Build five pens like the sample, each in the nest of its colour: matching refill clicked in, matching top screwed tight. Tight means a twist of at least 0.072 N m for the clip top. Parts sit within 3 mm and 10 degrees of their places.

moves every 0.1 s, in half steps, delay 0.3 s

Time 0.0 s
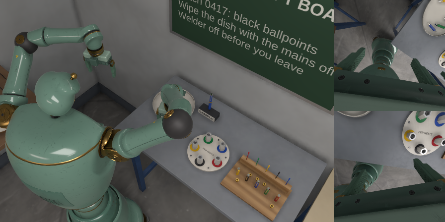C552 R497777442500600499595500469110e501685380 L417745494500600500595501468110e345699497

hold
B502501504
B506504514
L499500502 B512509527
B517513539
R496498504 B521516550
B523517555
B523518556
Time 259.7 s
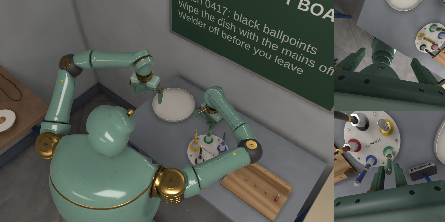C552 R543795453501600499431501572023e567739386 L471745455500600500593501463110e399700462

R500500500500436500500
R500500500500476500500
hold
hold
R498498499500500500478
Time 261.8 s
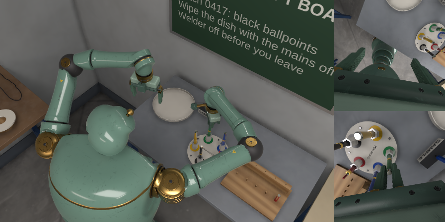C552 R543795453501600499494501600013e566734386 L471745455499600500593501463110e399700462

R498500499501608498500
R498500499500606500500
R500500500502606501500
R500500500502606501500e495472502
R500500500500606500500
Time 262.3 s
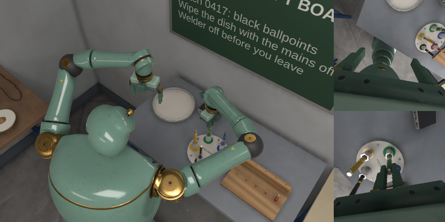C552 R543795453501600499580499560013e566729386 L471745455499600500593501463110e399700462

R498500499500606500500
R498500499500606500500
R498500499500608500500
R500500500500608500500e496486500
R498500499500606500500e499494497
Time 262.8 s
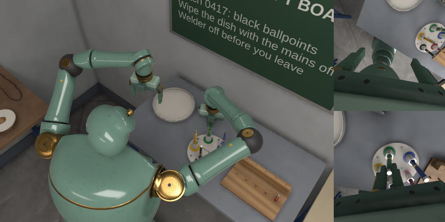C552 R543795453501600499594499467013e564723387 L471745455499600500593501463110e399700462

R498500499502606501500e501500498
R498500499502598501500
R500500500502564501500
R498500499500524500500
hold
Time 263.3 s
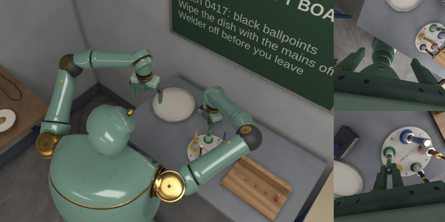C552 R543796453501600499525499403013e563719387 L471745455499600500593501463110e399700462

hold
R500500500500500500510
hold
hold
hold
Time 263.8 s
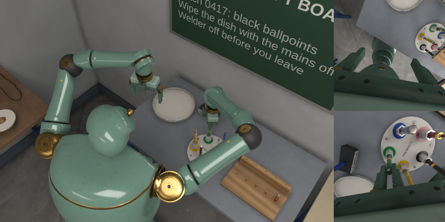C552 R543796453501600499496499400013e562718388 L471745455499600500593501463110e399700462

R498498499502492501500
R498498499499456502500
R500498500499416502500
R500500500500398500500
R501500498500394500500
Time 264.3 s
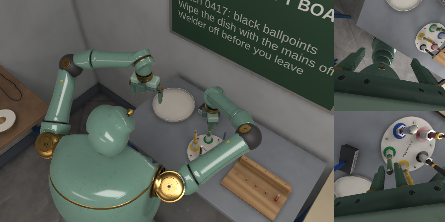C552 R543796453501600500498500400023e562718388 L471745455499600500593501463110e399700462

R499500497500392500500
R498498499500392500500
R500500500500392500500
R501500498500394500500
R501500498500394500500
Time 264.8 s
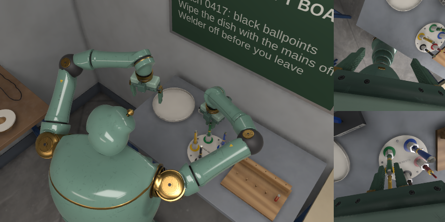C552 R543796453500600499576499435023e565725386 L471745455500600500593501463110e399700462

R498498499500392500500
R498498499498396499500
R500500500500396500500
R500500500500394500500
R501500498500392500500
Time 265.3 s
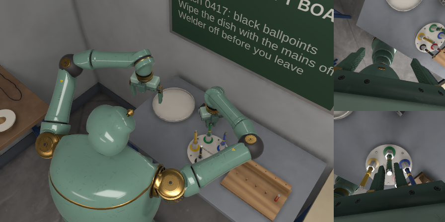C552 R543796453500600499596500528023e566732386 L471745455499600500593501463110e399700462

R499500497500394500500e501512498
R498500499500394500500
R498498499500392500500
R500500500500394500500
R500498500500394500500
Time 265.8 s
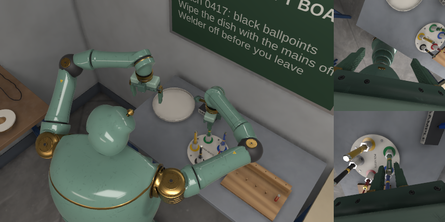C552 R543796453501600499532501595023e567737386 L471745455499600500593501463110e399700462

R500498500500394500500
R498500499500394500500
R498500499500394500500
R500500500500394500500
R501498498500394500500
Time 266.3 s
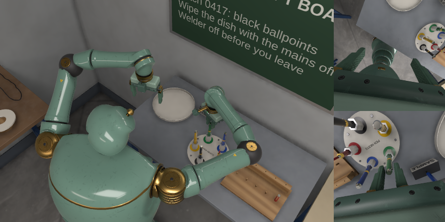C552 R543795453501600499438501578023e567742386 L471745455499600500593501463110e399700462

R501500498500394500500
R499500497500394500500
R498500499500394500500
R498498499500400500500
R500498500500438500500
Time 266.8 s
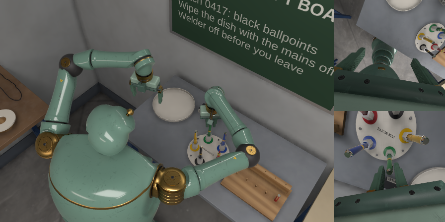C552 R543796453501600499400501492023e566748386 L471745455500600500593501463110e399699462

R500500500500476500500
hold
hold
R498498499500502500477
hold
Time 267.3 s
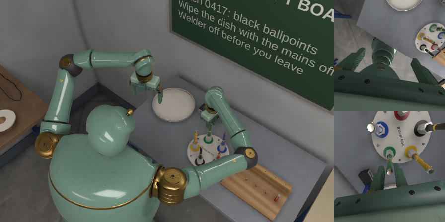C552 R543796453501600500427501432023e566752386 L471745455499600500593501463110e399699462

hold
hold
R500498500500506500500
R500498500500544500500
R498498499500584500500
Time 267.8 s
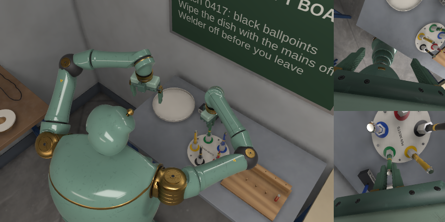C552 R543796453501600500427500432013e566752386 L471745455499600500593501463110e399699462

R498498499500602500500
R498498499500606500500
R500498500502606501500
R501498498503608499500
R500498500501606498500
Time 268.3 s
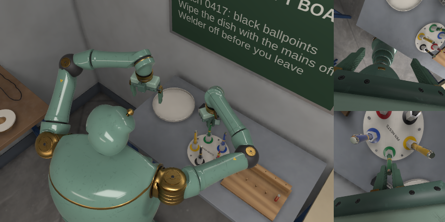C552 R543796453501600499403501476013e566749386 L471745455499600500593501463110e399699462

R500498500500604500500
R498498499500604500500
R498498499501608498500
R498498499501608498500e501472498
R500498500500606500500
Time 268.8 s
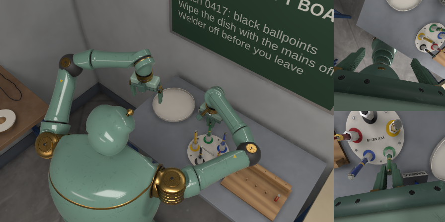C552 R543796453501600499426501567013e567744386 L471745455499600500593501463110e399699462

R500498500500606500500
R500498500500606500500
R498498499501606498500
R498498499501606498500
R500498500500608500500
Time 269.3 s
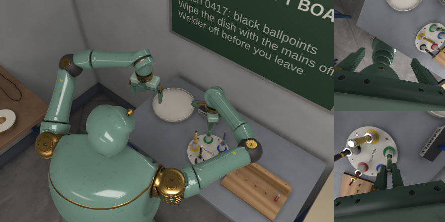C552 R543796453501600499514501599013e567738386 L471745455499600500593501463110e399700462

R500498500502608501500
R498498499502606501500
R498498499501606498500
R498498499500608500500e495470502
R500498500500606500500
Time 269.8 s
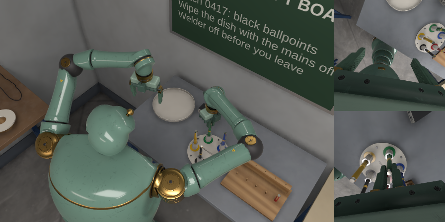C552 R543796453501600499591500542013e566733386 L471745455499600500593501463110e399700462

R500498500500606500500
R498498499500606500500
R498498499503606499500
R498498499503606499500
R500498500500608500500
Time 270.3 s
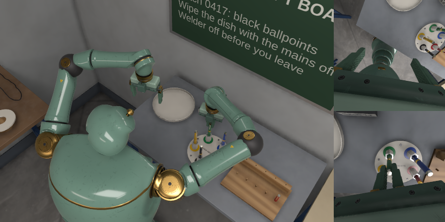C552 R543796453501600499586499448013e565726387 L471745455499600500593501463110e399700462

R500498500500598500500
R498498499500564500500
R498498499
hold
hold
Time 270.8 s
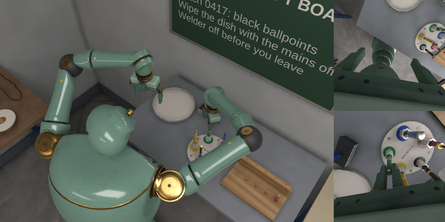C552 R543796453501600499506499400013e563720387 L471745455499600500593501463110e399700462

hold
hold
R498498499
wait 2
R497498501502500501510
hold
R498498499
hold
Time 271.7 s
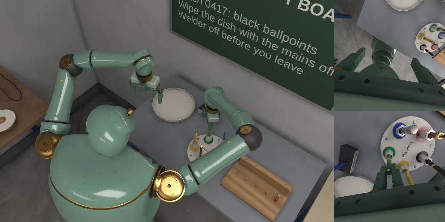C552 R543796453501600499497499400013e563720388 L471745455499600500593501463110e399700462

R501498498500478500500
R500498500500436500500
R500500500500404500500
R499500497498392499500
R499500497498394499500
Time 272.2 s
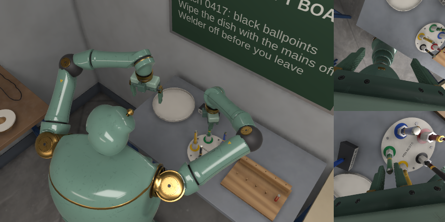C552 R543796453500600500508500400023e563720387 L471745455499600500593501463110e399700462

R498500499500394500500e504518500
R500500500500394500500
R500498500500394500500
R501498498500394500500
R499500497500394500500
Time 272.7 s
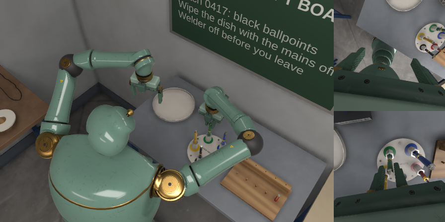C552 R542796453501600499587499451023e565726387 L471745455499600500593501463110e399700462

R498500499500392500500
R500500500498394499500
R500498500498396499500
R498498499500394500500
R499500497500394500500e502512496
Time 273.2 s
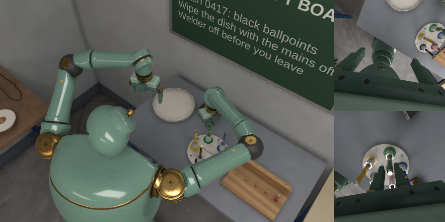C552 R543796453501600500589499546023e566732386 L471745455500600500593501463110e399700462

R501500498500394500500
R500498500500392500500
R498500499500392500500
R500500500500394500500
R500500500500394500500
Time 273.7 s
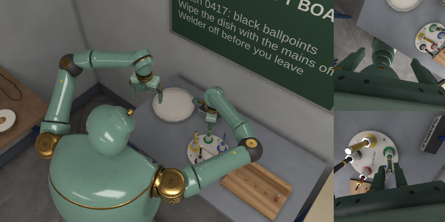C552 R543796453501600499512500599023e567737386 L471745455500600500593501463110e399699462

R498498499500392500500
R499498497500392500500
R499500497500392500500
R500500500500394500500
R500500500500394500500
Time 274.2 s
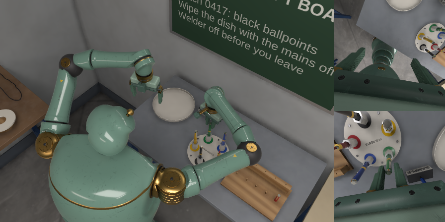C552 R542796453501600500424501565023e567743386 L471745455499600500593501463110e399700462

R500500500500394500500
R498500499500392500500
R499498497500396500500
R499498497500418500500
R500500500500458500500
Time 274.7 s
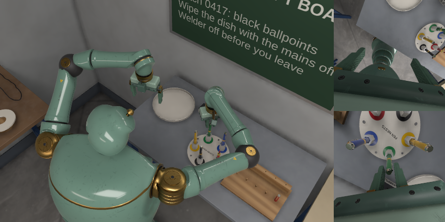C552 R543796453501600500404501472023e566749386 L471745455500600500593501463110e399700462

hold
hold
R498498499500500500477
hold
hold
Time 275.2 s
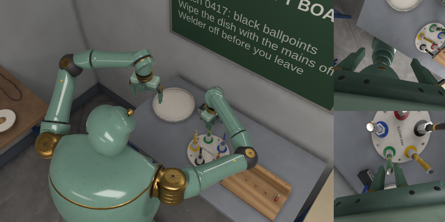C552 R543796453501600500427500432023e566752386 L471745455499600500593501463110e399700462

hold
R501498498500508500500
R501498498500544500500
R500500500500582500500
R498500499501602498500
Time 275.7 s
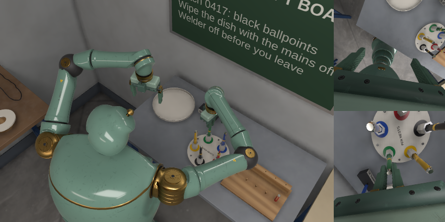C552 R542796453501600500427500432013e566752386 L471745455499600500593501463110e399700462

R498498499501606498500
R500498500500606500500
R500498500500606500500
R499498497500606500500
R499498497500606500500
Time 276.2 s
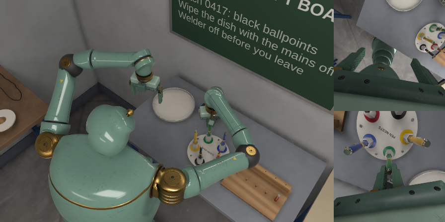C552 R543796453501600500400501505013e566748386 L471745455499600500593501463110e399700462

R498498499500604500500
R498498499500606500500
R498498499500608500500e500472500
R498498499500608500500
R498498499500606500500
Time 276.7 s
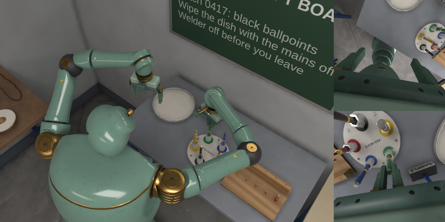C552 R543796453501600500447501585013e567743385 L471745455499600500593501463110e399700462

R498498499500606500500
R498498499500606500500
R498498499500606500500
R498498499502606501500
R498498499502606501500
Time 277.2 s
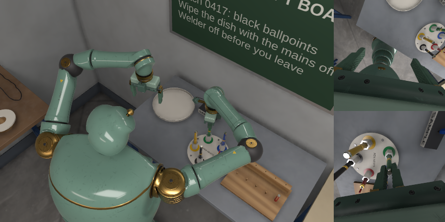C552 R543796453502600499541500591013e567737386 L471745455499600500593501463110e399700462

R498498499501606503500
R498498499499606502500
R497498501500608500500e494470504
R497498501500604500500
R498498499502592501500
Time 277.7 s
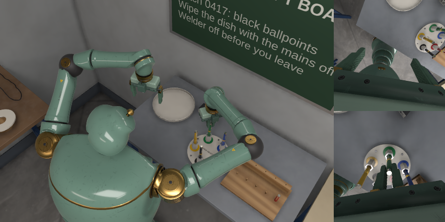C552 R543796453501600499599499517013e566732386 L471745455499600500593501463110e399700462

R498498499502578501500
R498498499502560501500
R497498501500542500500
R497498501500522500500
hold
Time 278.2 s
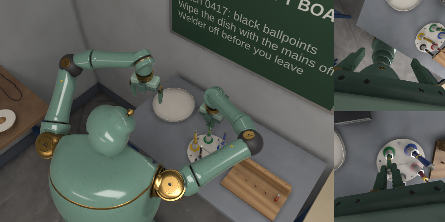C552 R543796453501600499579498438013e565726387 L471745455499600500593501463110e399700462

hold
R498498499501500503511
hold
R498498499500500500500
R500500500
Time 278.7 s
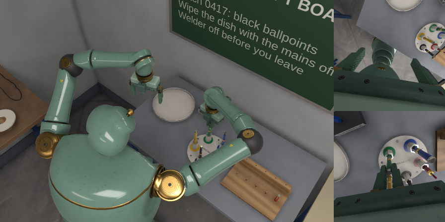C552 R543796453501600499569498428013e564725387 L471745455499600500593501463110e399700462

R500496500
R501474498502498501500
R502454496502490501500
R509450487501462503500
R519460476500430500500
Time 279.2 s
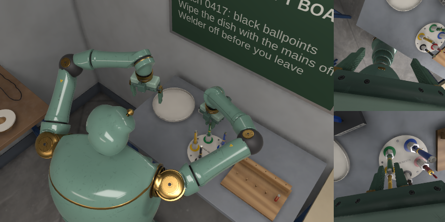C552 R543795453501600499569499428024e565725387 L471745455499600500593501463110e399700462

R534476459500412500500
R549488442500408500500
R561500427500410500500
R564508420499416497500
R565514419499424497500
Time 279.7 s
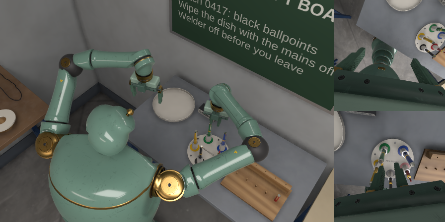C552 R548785447500600500596500472024e568724379 L471745455500600500593500463110e399700462

R567516419498430499500
R567518419498436499500
R566520421498438499500
R566522421500438500500
R566524421501438498500
